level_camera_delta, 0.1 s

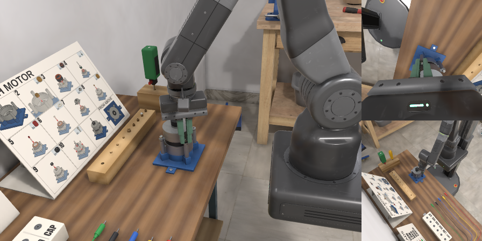R -22 485 706, 0 100 0, -99 0 -13, 7. Camera 579, -4 52 85, 100 7 0

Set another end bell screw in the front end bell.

R499501500500499500515
